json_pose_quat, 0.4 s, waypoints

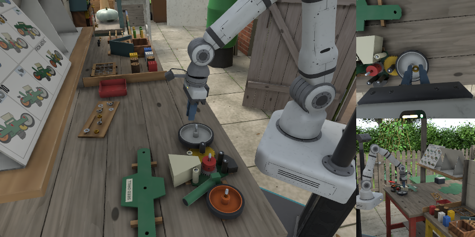R 402 257 111, 8 6 -99, 67 -74 1, 17. Base. Camera 101 865 568, 41 -71 -57, -87 -50 0
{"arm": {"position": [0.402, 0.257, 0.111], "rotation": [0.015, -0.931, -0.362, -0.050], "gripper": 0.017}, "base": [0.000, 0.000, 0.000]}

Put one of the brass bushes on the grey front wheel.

{"arm": {"position": [0.379, 0.255, 0.098], "rotation": [0.016, -0.931, -0.361, -0.047], "gripper": 0.000}}
